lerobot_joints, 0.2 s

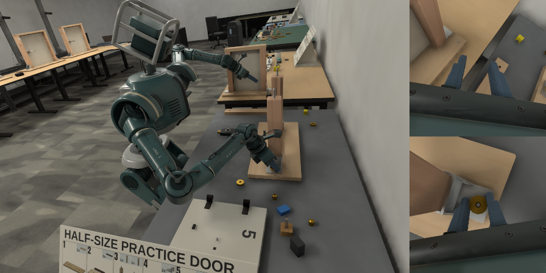R joints 53 37 -60 106 50 -76 27, 522 -103 787, 43 27 -86, 53 -85 -1, 28. L joints 57 120 -67 125 59 -38 56, 374 553 935, 70 31 -64, 41 -91 1, 38. Torso joints 281. Base. Camera 568 -900 1378, -32 82 -48, 95 29 -14
{"right_j1.pos": 53.0, "right_j2.pos": 36.6, "right_j3.pos": -59.6, "right_j4.pos": 105.8, "right_j5.pos": 50.1, "right_j6.pos": -75.6, "right_j7.pos": 26.6, "right_grip.pos": 26, "left_j1.pos": 57.5, "left_j2.pos": 120.0, "left_j3.pos": -67.2, "left_j4.pos": 125.5, "left_j5.pos": 59.1, "left_j6.pos": -38.2, "left_j7.pos": 55.9, "left_grip.pos": 34, "t1.pos": 281.0, "forward.pos": 0.0, "left.pos": 0.0, "turn_left.pos": 0.0}

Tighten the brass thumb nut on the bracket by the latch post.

{"right_j1.pos": 52.8, "right_j2.pos": 37.3, "right_j3.pos": -59.5, "right_j4.pos": 105.4, "right_j5.pos": 52.2, "right_j6.pos": -73.8, "right_j7.pos": 23.0, "right_grip.pos": 39, "left_j1.pos": 57.5, "left_j2.pos": 120.0, "left_j3.pos": -67.2, "left_j4.pos": 125.5, "left_j5.pos": 59.1, "left_j6.pos": -38.2, "left_j7.pos": 56.0, "left_grip.pos": 34, "t1.pos": 281.0, "forward.pos": -0.1, "left.pos": 0.0, "turn_left.pos": 0.0}
